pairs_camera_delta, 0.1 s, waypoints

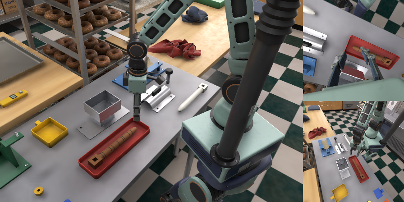R -55 37 1015, -5 75 65, -1 65 -76, 56. Base. Camera 822, 5 -75 -66

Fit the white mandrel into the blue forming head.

position x=+38 y=-28 z=+34 rotation rx=-0.7 ry=+16.7 rz=+14.3 | base forward=+0 left=+0 turn_left=+0.0
